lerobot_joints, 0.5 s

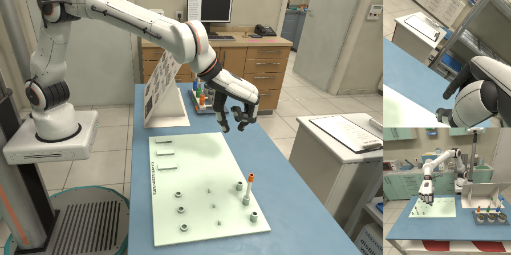R joints 37 23 80 18 55 -68, 679 -329 163, 6 0 -100, 100 1 6, 11, tips 22 44 177, 22 90 178, 9 62 106, -14 57 94, -30 55 85. Torso joints 450. Base. Camera 440 -939 541, 15 84 -52, 99 -16 4
{"j1.pos": 36.8, "j2.pos": 23.3, "j3.pos": 79.7, "j4.pos": 17.7, "j5.pos": 55.3, "j6.pos": -68.0, "grip.pos": 8, "thumb_x.pos": 21.7, "thumb_y.pos": 43.6, "thumb_z.pos": 176.9, "index_x.pos": 21.8, "index_y.pos": 89.7, "index_z.pos": 178.5, "middle_x.pos": 9.1, "middle_y.pos": 62.0, "middle_z.pos": 105.6, "ring_x.pos": -14.0, "ring_y.pos": 57.1, "ring_z.pos": 94.1, "little_x.pos": -30.2, "little_y.pos": 55.3, "little_z.pos": 84.9, "t1.pos": 449.7, "forward.pos": 0.0, "left.pos": 0.0, "turn_left.pos": 0.0}

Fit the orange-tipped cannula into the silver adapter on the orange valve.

{"j1.pos": 45.0, "j2.pos": 39.1, "j3.pos": 58.6, "j4.pos": 16.1, "j5.pos": 65.5, "j6.pos": -75.8, "grip.pos": 8, "thumb_x.pos": 21.8, "thumb_y.pos": 43.2, "thumb_z.pos": 176.9, "index_x.pos": 21.6, "index_y.pos": 89.4, "index_z.pos": 178.4, "middle_x.pos": 8.8, "middle_y.pos": 62.3, "middle_z.pos": 105.3, "ring_x.pos": -14.1, "ring_y.pos": 57.1, "ring_z.pos": 93.4, "little_x.pos": -29.7, "little_y.pos": 55.7, "little_z.pos": 84.1, "t1.pos": 449.7, "forward.pos": 0.0, "left.pos": -0.1, "turn_left.pos": 0.0}
